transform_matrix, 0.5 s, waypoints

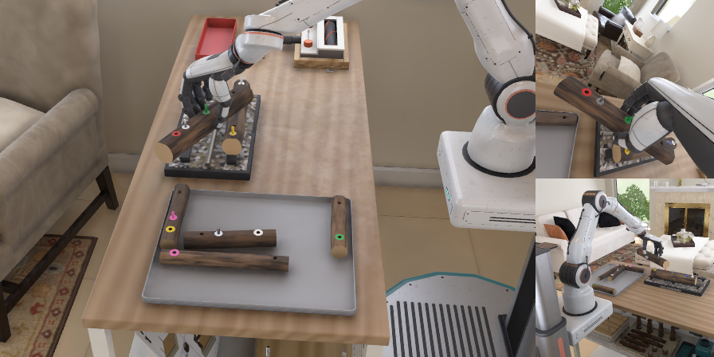R 763 -29 180, 5 -3 -100, 89 -45 6, 48, tips 22 32 176, 30 102 178, 5 102 178, -18 100 173, -40 100 156. Base. Camera 516 1390 1072, 5 -80 -60, -100 -8 2
matrix: 0.448 0.893 0.047 0.763 0.894 -0.447 -0.030 -0.029 -0.006 0.056 -0.998 0.180; gripper: 0.048; thumb: 0.022 0.032 0.176; index: 0.030 0.102 0.178; middle: 0.005 0.102 0.178; ring: -0.018 0.100 0.173; little: -0.040 0.100 0.156
base: 0.000 0.000 0.000

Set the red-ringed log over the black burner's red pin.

matrix: 0.019 0.997 0.076 0.822 1.000 -0.018 -0.001 -0.202 0.000 0.076 -0.997 0.162; gripper: 0.033; thumb: 0.021 0.069 0.165; index: 0.029 0.081 0.173; middle: 0.006 0.091 0.175; ring: -0.017 0.094 0.171; little: -0.040 0.101 0.156
